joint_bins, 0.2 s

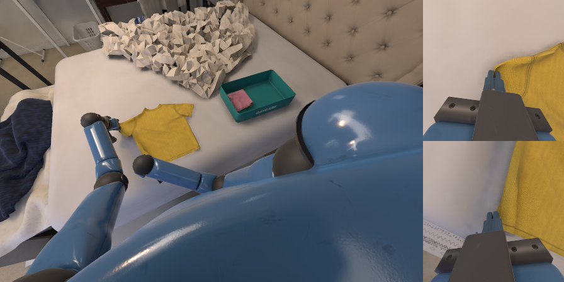R joints -51 14 98 -10 -87 14, 442 163 33, 40 21 -89, 55 -83 5, 2. L joints 5 38 61 6 -71 -14, 753 255 40, 47 -5 -88, -14 -99 -1, 3. Torso joints 511. Base. Camera 88 -29 735, 42 -22 -88, -45 -89 0

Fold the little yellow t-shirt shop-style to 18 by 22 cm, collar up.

128 128 128 129 127 128 0 128 128 129 128 127 128 14 128 128 128 128
